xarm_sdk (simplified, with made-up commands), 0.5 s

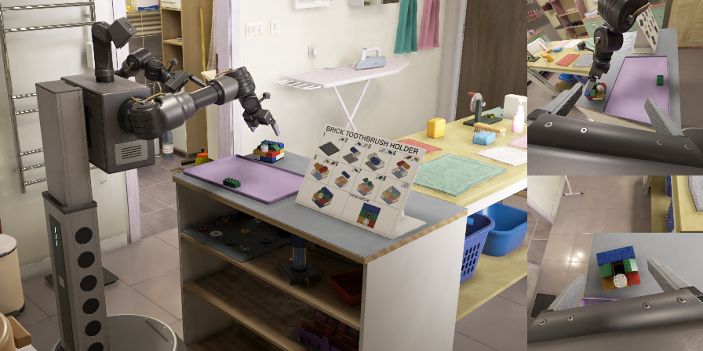R 746 23 132, 58 22 -78, 36 -93 0, 110. L 506 167 291, 49 -75 -44, -85 -32 -42, 110. Base. Camera -842 -2090 870, 56 75 -33, 80 -60 0
right.set_servo_cartesian([745.5, 22.7, 131.6, 179.8, -38.3, 21.2])
right.set_gripper_position(848)
left.set_servo_cartesian([505.9, 167.2, 291.0, -136.5, -52.7, -106.7])
left.set_gripper_position(850)
base.move(0.0, 0.0, 0.0)

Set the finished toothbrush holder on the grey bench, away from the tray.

right.set_servo_cartesian([706.2, 7.1, 147.0, 179.9, -38.1, 21.2])
left.set_servo_cartesian([506.0, 166.8, 291.0, -136.6, -52.6, -106.7])
base.move(-0.1, 0.0, 0.0)
